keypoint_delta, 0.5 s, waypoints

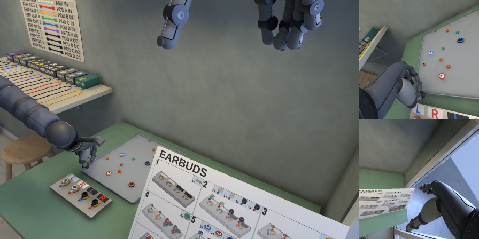R 47 36 234, 0 100 0, 93 0 37, 96, tips 15 -12 123, 21 106 124, 4 106 125, -13 107 122, -28 104 102. L -291 570 651, 1 100 0, -7 0 -100, 1, tips 18 -34 106, 19 -57 108, 7 -44 68, -10 -41 61, -22 -40 55. Base. Camera 618, 3 49 87, 100 -6 0

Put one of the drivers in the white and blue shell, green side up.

R500500500 L446500444502499505492499495t500499500i500501499m500500500r500500500l500500500 B500500500
